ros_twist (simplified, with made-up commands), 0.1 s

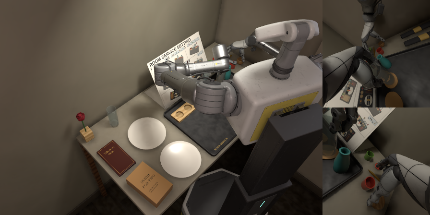R 685 -296 76, 0 0 -100, 71 70 0, 104, tips 9 -10 133, 25 112 135, 7 112 135, -12 112 131. L 567 -139 134, 0 1 -100, -71 70 0, 44, tips 14 -20 134, 25 -80 135, 7 -81 135, -11 -74 131. Base. Camera -460 616 1282, 59 -21 -78, -34 -94 0

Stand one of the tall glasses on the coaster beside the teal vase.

right_twist: {linear: {x: -0.001, y: 0.001, z: -0.015}, angular: {x: 0.00, y: 0.00, z: 0.00}}
right_gripper: {position: 0.093}
right_thumb: {thumb_x: 0.000, thumb_y: 0.010, thumb_z: 0.000}
right_index: {index_x: 0.000, index_y: -0.010, index_z: 0.000}
right_middle: {middle_x: 0.000, middle_y: 0.000, middle_z: 0.000}
right_ring: {ring_x: 0.000, ring_y: 0.000, ring_z: 0.000}
left_twist: {linear: {x: -0.003, y: 0.003, z: -0.008}, angular: {x: 0.00, y: 0.00, z: 0.00}}
left_gripper: {position: 0.031}
left_thumb: {thumb_x: 0.000, thumb_y: 0.056, thumb_z: 0.005}
left_index: {index_x: 0.005, index_y: -0.030, index_z: 0.005}
left_middle: {middle_x: 0.000, middle_y: -0.025, middle_z: 0.005}
left_ring: {ring_x: 0.000, ring_y: 0.000, ring_z: 0.000}
cmd_vel: {linear: {x: 0.000, y: 0.000}, angular: {z: 0.00}}
